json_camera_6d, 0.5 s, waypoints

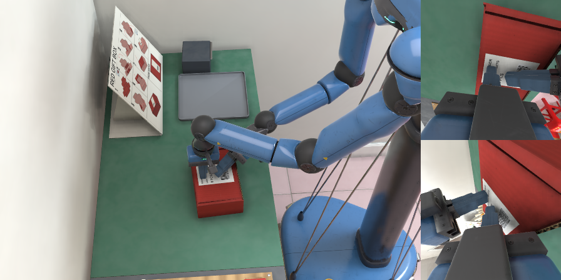R 23 102 1785, -70 72 -1, 36 36 86, 0. L -25 107 1783, -2 64 77, 99 -9 10, 0. Base. Camera 1529, -3 -64 -77
{"right": {"position": [0.023, 0.102, 1.785], "rotation": [-0.616, -0.598, 0.513, 0.364, 0.362, 0.858], "gripper": 0.000}, "left": {"position": [-0.025, 0.107, 1.783], "rotation": [-0.138, -0.765, 0.630, 0.990, -0.092, 0.105], "gripper": 0.000}, "base": [0.000, 0.000, 0.000]}

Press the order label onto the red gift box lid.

{"right": {"position": [0.069, 0.099, 1.793], "rotation": [-0.602, -0.604, 0.522, 0.387, 0.351, 0.853], "gripper": 0.000}, "left": {"position": [-0.024, 0.109, 1.784], "rotation": [-0.136, -0.765, 0.629, 0.990, -0.087, 0.108], "gripper": 0.000}, "base": [0.000, 0.000, 0.000]}
